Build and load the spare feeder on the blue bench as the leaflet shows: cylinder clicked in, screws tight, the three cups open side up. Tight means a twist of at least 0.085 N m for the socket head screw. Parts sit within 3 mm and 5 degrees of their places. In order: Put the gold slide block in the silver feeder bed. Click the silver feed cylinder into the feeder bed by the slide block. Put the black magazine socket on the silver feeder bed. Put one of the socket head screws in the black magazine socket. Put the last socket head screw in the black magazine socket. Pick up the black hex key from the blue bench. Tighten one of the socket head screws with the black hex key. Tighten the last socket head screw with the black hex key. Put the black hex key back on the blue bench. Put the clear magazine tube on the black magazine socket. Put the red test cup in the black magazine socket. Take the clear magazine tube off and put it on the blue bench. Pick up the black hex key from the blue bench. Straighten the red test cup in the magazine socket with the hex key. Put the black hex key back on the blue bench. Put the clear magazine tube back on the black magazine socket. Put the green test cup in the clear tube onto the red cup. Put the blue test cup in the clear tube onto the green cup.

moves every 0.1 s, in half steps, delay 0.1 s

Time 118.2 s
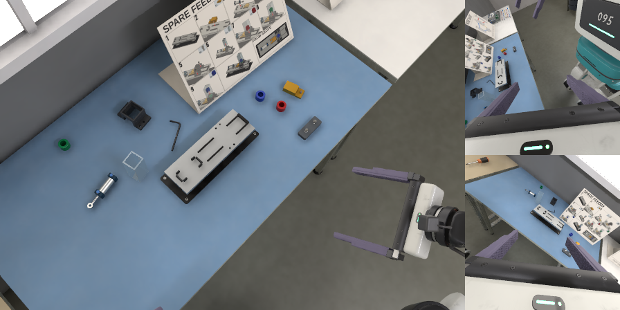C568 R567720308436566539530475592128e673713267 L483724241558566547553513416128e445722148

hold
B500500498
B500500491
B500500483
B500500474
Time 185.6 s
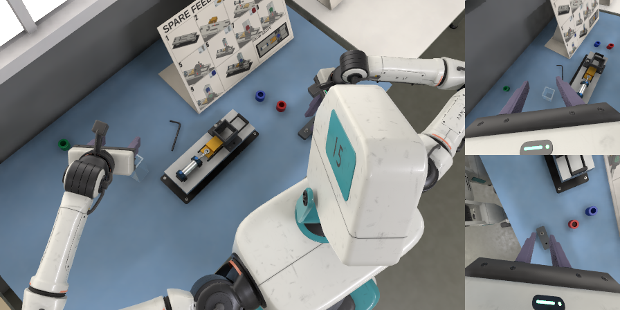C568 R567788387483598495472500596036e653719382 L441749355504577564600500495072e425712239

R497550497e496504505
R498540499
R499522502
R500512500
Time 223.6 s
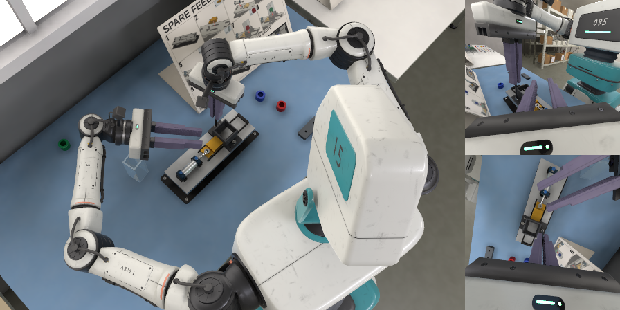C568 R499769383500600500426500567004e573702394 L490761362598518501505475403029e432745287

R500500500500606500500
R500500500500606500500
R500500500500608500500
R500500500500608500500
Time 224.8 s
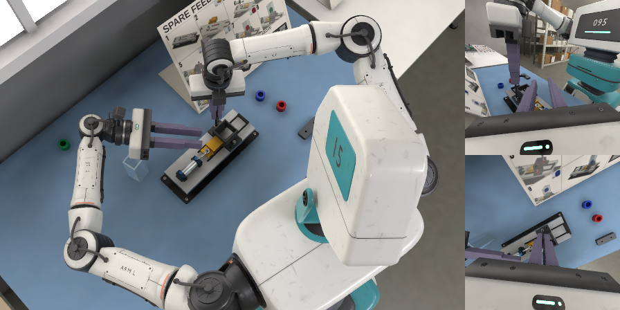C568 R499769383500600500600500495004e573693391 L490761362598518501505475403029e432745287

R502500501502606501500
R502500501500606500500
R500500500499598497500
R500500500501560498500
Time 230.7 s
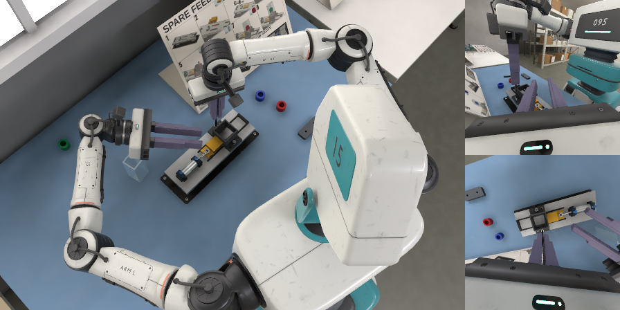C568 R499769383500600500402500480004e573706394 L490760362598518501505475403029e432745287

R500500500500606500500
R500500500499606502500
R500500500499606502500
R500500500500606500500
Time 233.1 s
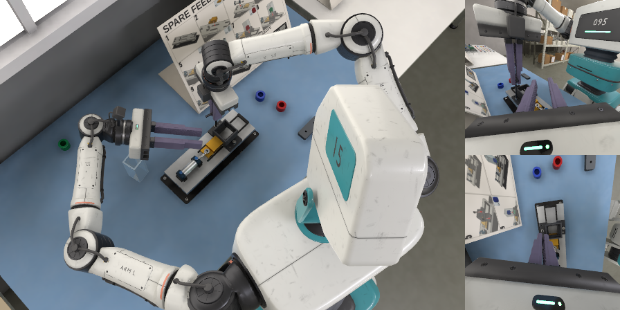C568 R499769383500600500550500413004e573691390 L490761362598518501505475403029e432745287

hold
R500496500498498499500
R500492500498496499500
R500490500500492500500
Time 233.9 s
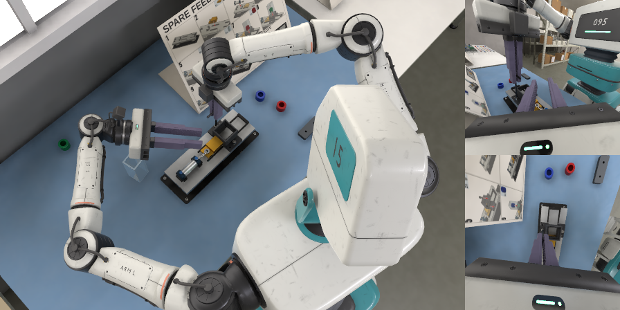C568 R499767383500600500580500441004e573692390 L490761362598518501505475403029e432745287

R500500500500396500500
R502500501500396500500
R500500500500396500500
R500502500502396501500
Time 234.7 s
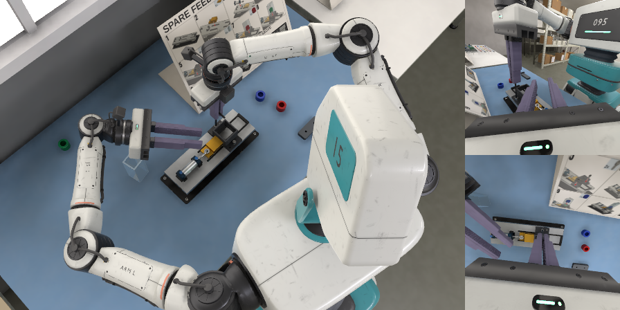C568 R499768383500600500556500583004e574699393 L490760362598518501505475403029e432745287

R500500500500396500500
R500500500500394500500e499506502
R500500500500394500500
R500500500500396500500
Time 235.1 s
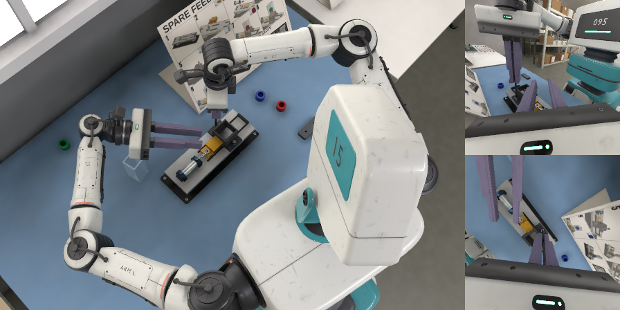C568 R499767383500600500478500598004e574701394 L490760362598518501505475403029e432745287

R500500500500396500500
R500500500500394500500
R500500500501394498500
R500500500501396498500
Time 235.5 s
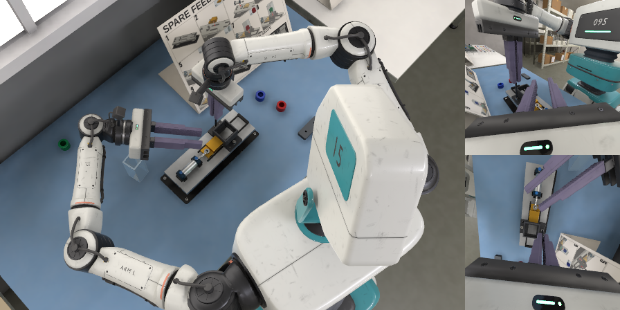C568 R499768383500600500414500551004e573704394 L490761362598518501505475403029e432745287

R498500499500396500500
R500500500500394500500
R502500501500394500500
R500500500500396500500
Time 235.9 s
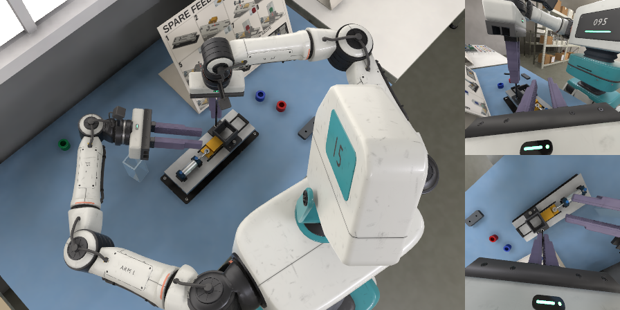C568 R499767383500600500404500473004e573707395 L490761362598518501505475403029e432745287

R500502500500396500500
R498500499500394500500e496500499
R500500500500402500500
R500500500502440501500
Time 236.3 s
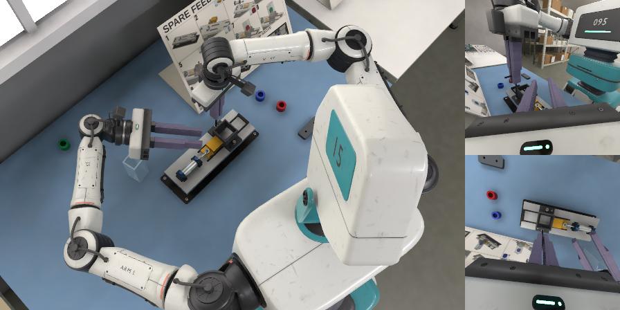C568 R499768383500600499451500413004e573708395 L490761362598518501505475403029e432745287

R500500500
R500498500500498500500
hold
R500500500500500500500
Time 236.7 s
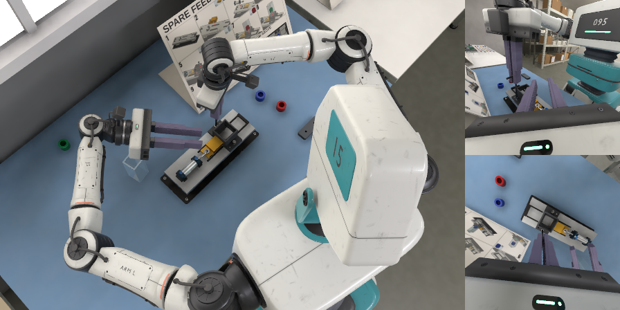C568 R499768383500600500459500409004e573708395 L490760362598518501505475403029e432745287

hold
R500502500
R500504500
R500504500
R500506500
R500506500
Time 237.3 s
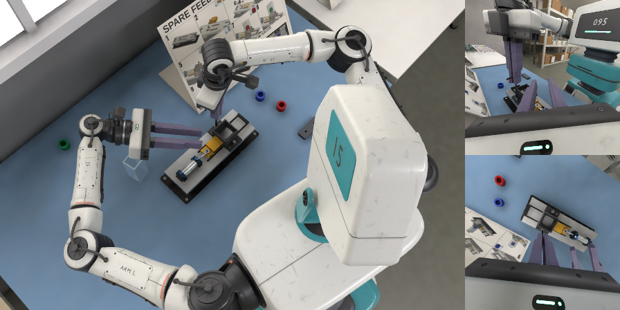C568 R499768383500600500459500409004e573708395 L490760362598518501505475403029e432745287

R500504500
hold
hold
R500502500500544500500
R500500500500590500500
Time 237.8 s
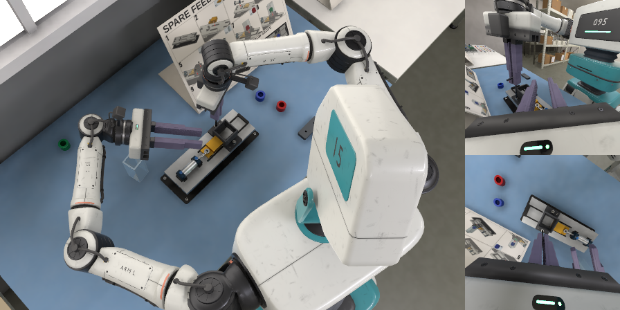C568 R499769383500600500455500411004e573708395 L490760362598518501505475403029e432745287

R500500500500606500500
R500500500500606500500
R500500500498606499500
R500500500498606499500
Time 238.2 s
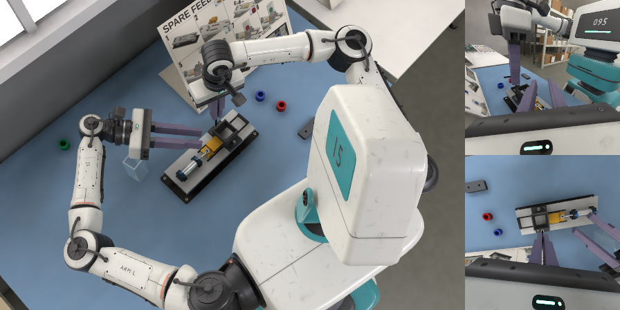C568 R499769383500600500404500471004e573707395 L490761362598518501505475403029e432745287

R500500500500606500500e501488498
R501500498500606500500
R501500498499606502500
R500500500499606502500
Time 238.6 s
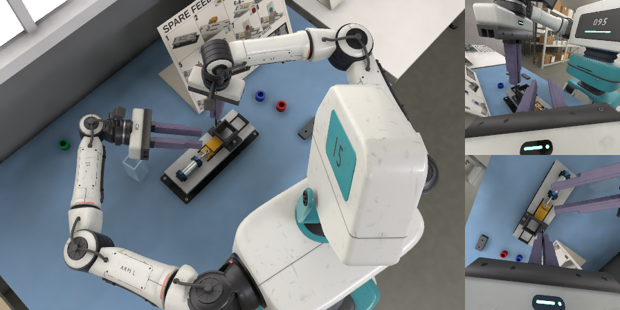C568 R499769383500600500413500550004e573705394 L490761362598518501505475403029e432745287

R500500500500606500500
R500500500500606500500
R500500500500606500500e501484496
R500500500499606502500
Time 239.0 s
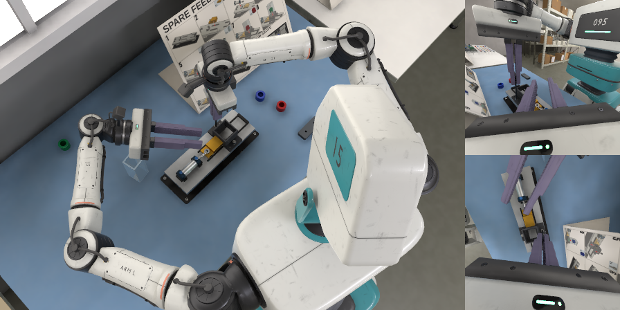C568 R499769383500600500477500597004e574702394 L490761362598518501505475403029e432745287

R500500500500606500500
R500500500500606500500
R500500500500608500500
R500500500500608500500
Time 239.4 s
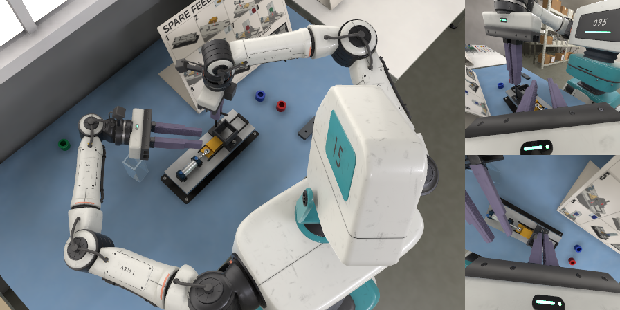C568 R499769383500600500556500583004e574700393 L490760362598518501505475403029e432745287

R500500500500606500500
R500500500500606500500e500478494
R500500500500606500500
R500500500501606498500
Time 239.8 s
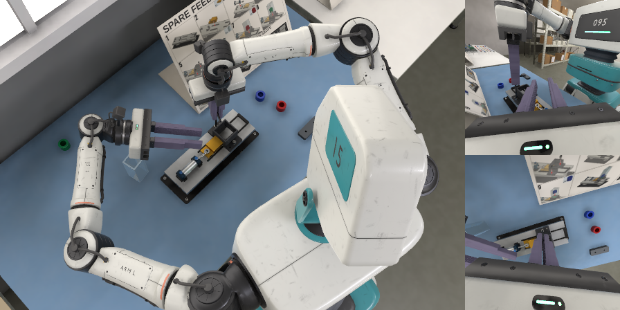C568 R499769383500600500599500515004e574696392 L490760362598518501505475403029e432745287

R500500500501606498500
R500500500500606500500
R500500500500606500500
R500500500501600498500
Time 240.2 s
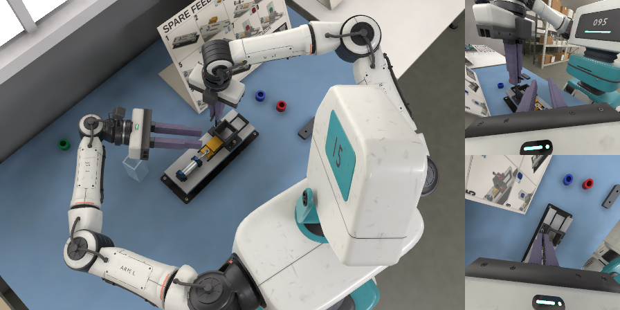C568 R499769383500600500579500438004e573693391 L490761362598518501505475403029e432745287

R500500500501562498500
hold
R502500501500502500500
hold
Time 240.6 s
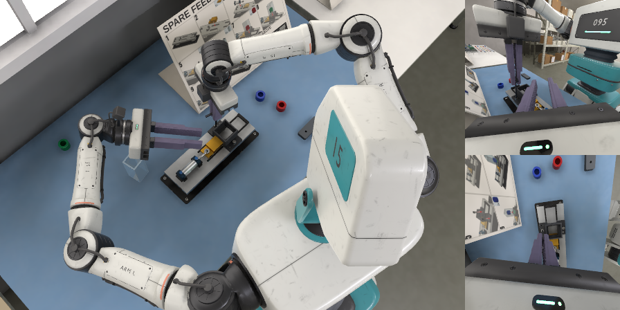C568 R499769383500600500551500414004e573692390 L490761362598518501505475403029e432745287

hold
R500496500
R500492500500496500500
R500490500500490500500
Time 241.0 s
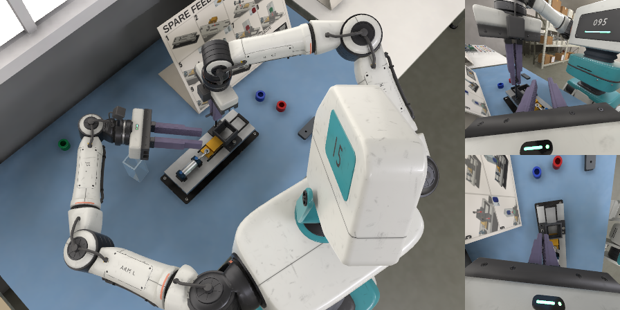C568 R499769383500600500552500414004e573691390 L490761362598518501505475403029e432745287

R500494500500482500500
R500498500500448500500
R500500500500414500500
R500500500500398500500
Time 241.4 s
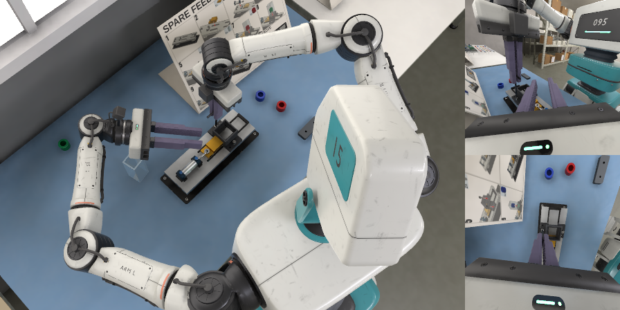C568 R499768383500600500581500441004e573693391 L490760362598518501505475403029e432745287

R500500500500396500500
R500500500500396500500
R500500500500396500500
R500502500502394501500
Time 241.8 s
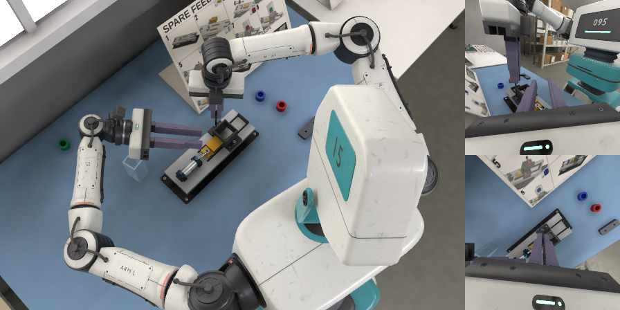C568 R499768383500600500599500517004e573697392 L490760362598518501505475403029e432745287

R500500500500394500500
R500500500500396500500
R500500500500396500500e501508503
R500500500500396500500
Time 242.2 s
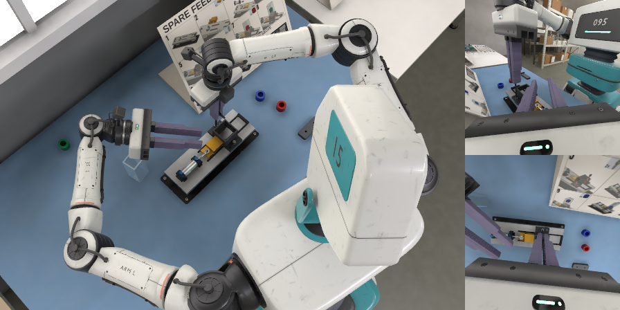C568 R499768383500600500555500583004e574700393 L490761362598518501505475403029e432745287

R500500500500396500500
R500502500500394500500
R500500500500394500500
R500500500500396500500
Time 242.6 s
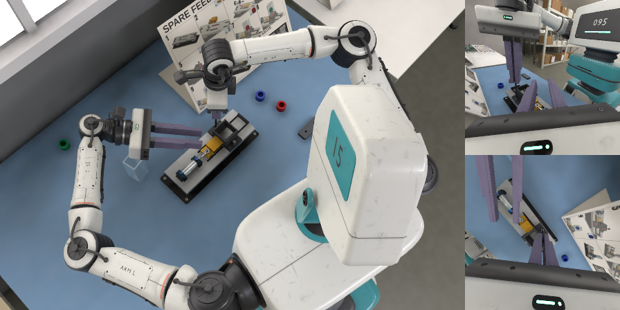C568 R499768383500600500478500598004e574703394 L490761362598518501505475403029e432745287

R499500502500396500500
R499500502500394500500
R500500500500394500500
R500500500500396500500e500500500
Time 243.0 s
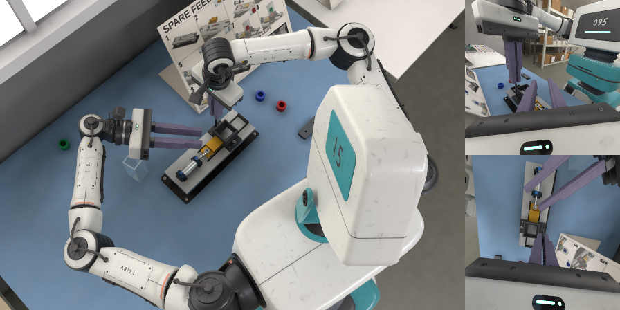C568 R499768383499600500414500551004e574705395 L490761362598518501505475403029e432745287

R500500500501396498500
R500500500501394498500
R500500500500394500500
R500500500500396500500
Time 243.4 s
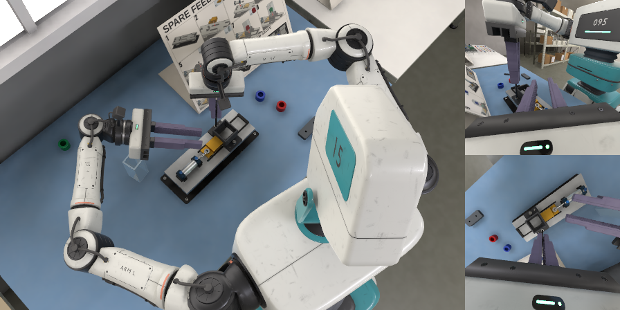C568 R499768383500600500404500473004e573706395 L490761362598518501505475403029e432745287

R501500498500396500500
R501500498500394500500
R500500500500402500500
R500500500500440500500
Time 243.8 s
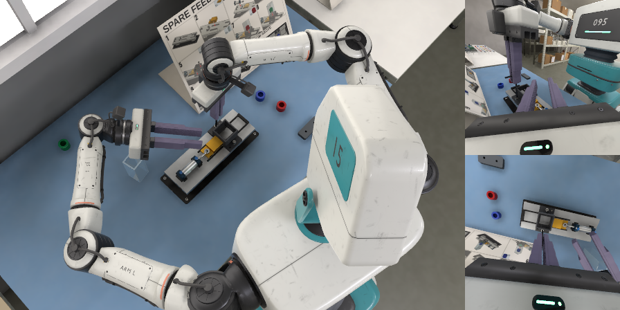C568 R499768383500600500451500413004e573708395 L490761362598518501505475403029e432745287

R500500500502480501500
hold
R500500500500500500500
hold
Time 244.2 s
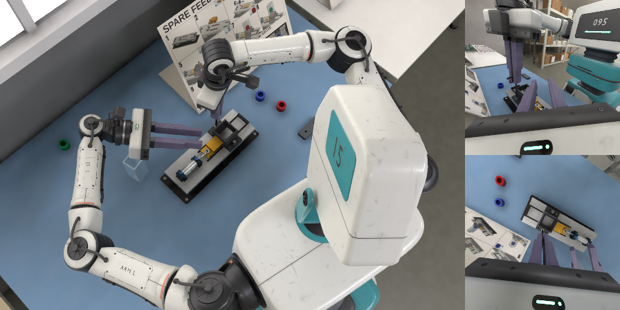C568 R499768383500600500459500409004e573709395 L490760362598518501505475403029e432745287

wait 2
R498502499
R497504501
R499504502
R502506501
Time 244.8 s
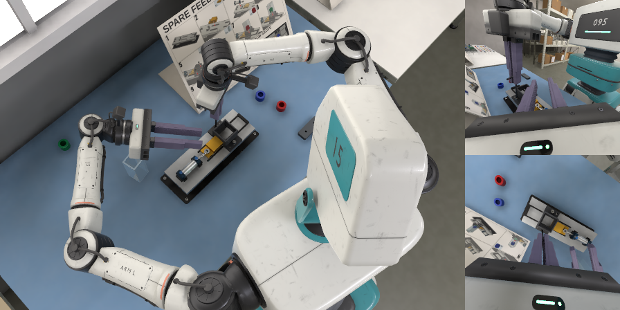C568 R499768383500600500459500409004e573709395 L490761362598518501505475403029e432745287

R500506500
R500504500
R500502500
hold
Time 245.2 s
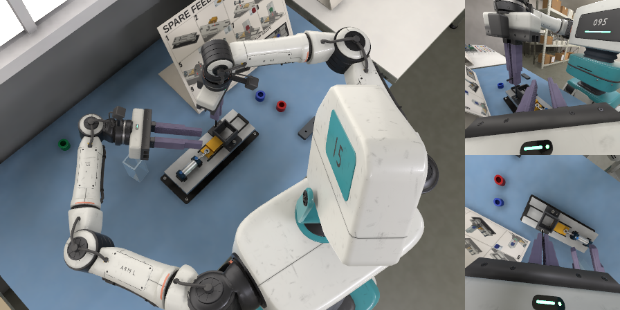C568 R499769383500600500459500409004e573709395 L490760362598518501505475403029e432745287

hold
R500502500500546500500
R500502500500590500500
R500500500500604500500
R500500500500606500500
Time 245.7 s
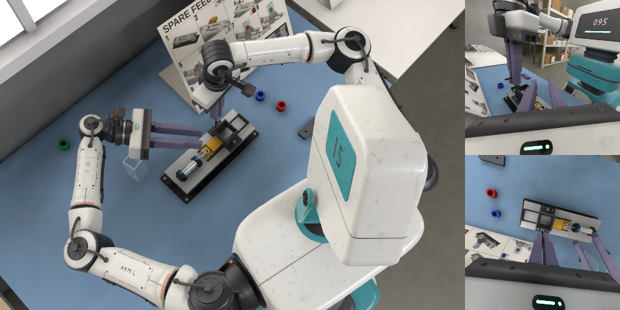C568 R499769383500600500424500435004e573709395 L490760362598518501505475403029e432745287

R500500500499608502500e504486500
R500500500499608502500
R500500500498606499500
R500500500498606499500
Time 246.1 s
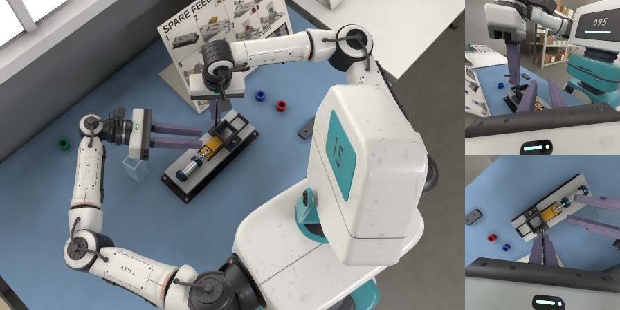C568 R499769383500600500401500512004e573706395 L490761362598518501505475403029e432745287

R500500500500606500500
R500500500499606502500
R500500500500606500500
R500500500500606500500
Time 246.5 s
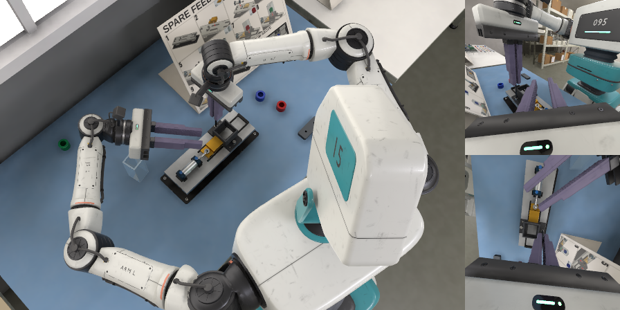C568 R499769383500600500441500580004e573705394 L490760362598518501505475403029e432745287

R500500500500606500500
R500500500499606502500e501486498
R500500500500606500500
R498500499500606500500
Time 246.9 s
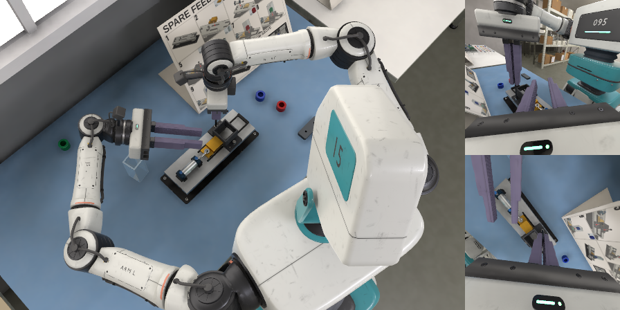C568 R499769383500600500518500598004e574702394 L490760362598518501505475403029e432745287

R498500499502606501500
R500500500502606501500
R500500500500606500500
R500500500500608500500
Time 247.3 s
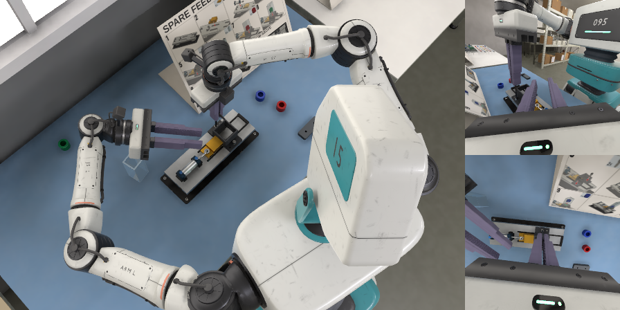C568 R499769383500600500584500554004e574700393 L490760362598518501505475403029e432745287

R500500500500608500500e500480494
R500500500500606500500
R500500500500606500500
R500500500500606500500
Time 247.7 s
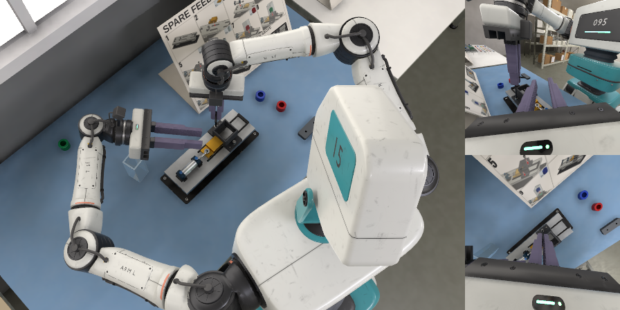C568 R499769383500600500597500475004e574696392 L490761362598518501505475403029e432745287

R500500500500606500500
R500500500501598498500
R500500500501562498500
hold
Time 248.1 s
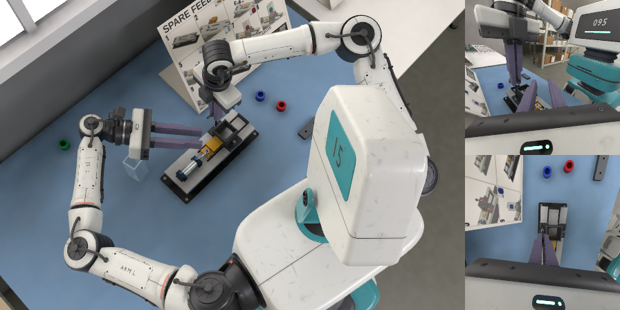C568 R499769383500600500554500416004e573693391 L490760362598518501505475403029e432745287

hold
R500500500500500500500
hold
hold
R500496500500498500500
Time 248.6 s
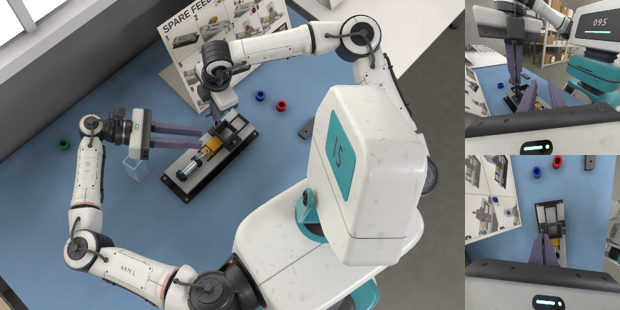C568 R499769383500600500550500414004e573693391 L490760362598518501505475403029e432745287

R500492500500496500500
R500490500500492500500
R500494500500482500500
R500498500500454500500
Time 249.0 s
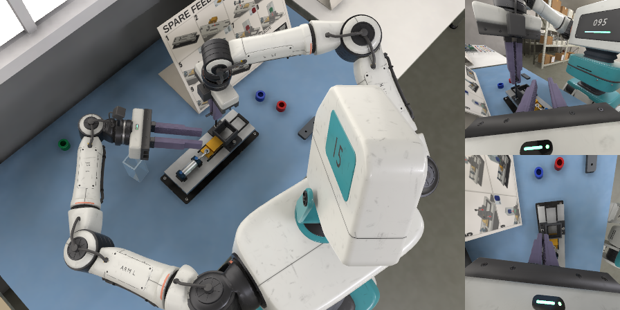C568 R499768383500600500557500418004e573693391 L490760362598518501505475403029e432745287

R500500500500424500500
R500500500500410500500
R500502500500408500500
R500500500500408500500
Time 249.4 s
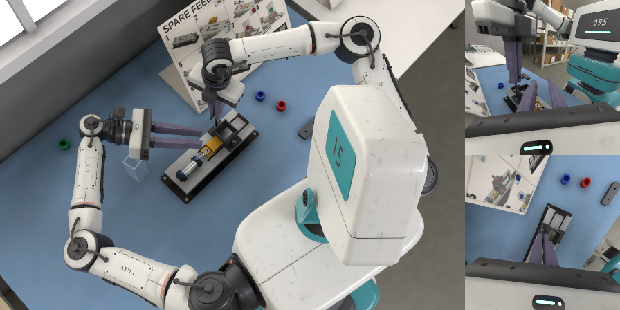C568 R499768383500600500595500468004e573696392 L490761362598518501505475403029e432745287

R502500501500410500500
R500500500500410500500
R500502500500408500500
R500502500500408500500e501506503
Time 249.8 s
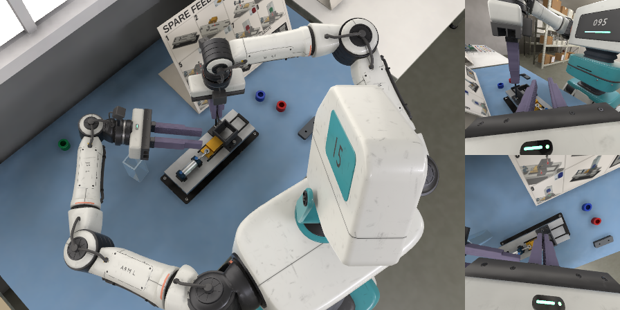C568 R499768383500600500593500537004e573699393 L490760362598518501505475403029e432745287

R499500502500408500500
R499498502500408500500
R500500500500414500500
R501500498500448500500
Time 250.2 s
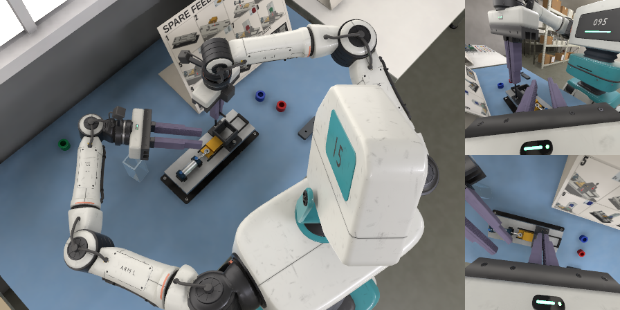C568 R499768383500600500547500588004e573701393 L490761362598518501505475403029e432745287

hold
R500500500500498500500
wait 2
R499500502
hold
